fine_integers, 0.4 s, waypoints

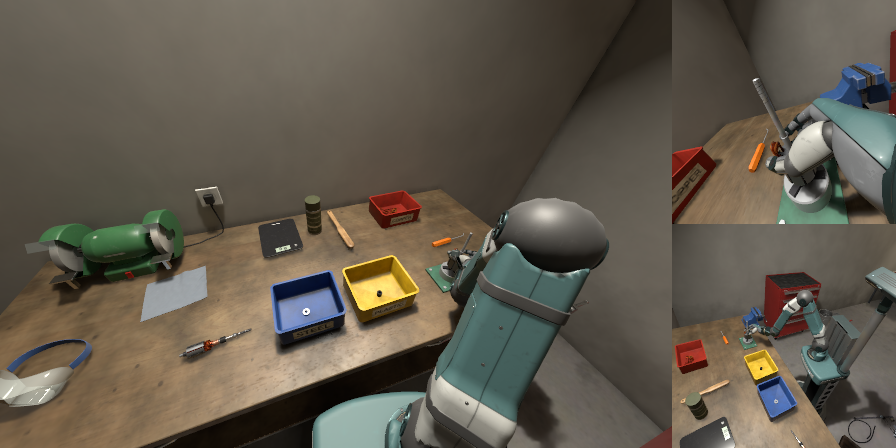R 522 -314 1020, 90 2 -43, 4 -100 4, 19, tips 15 23 125, 15 71 125, 6 43 74. Base. Camera 25 164 1597, 77 -8 -64, -10 -99 0
52219,-31449,102048,26434,930,16718,1941,1501,2288,12456,1485,7139,12532,649,4318,7375,0,0,0

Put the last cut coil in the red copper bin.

52579,-31434,101853,26438,939,16727,1463,1501,2788,12456,1485,6639,12532,645,4331,7400,1,0,1
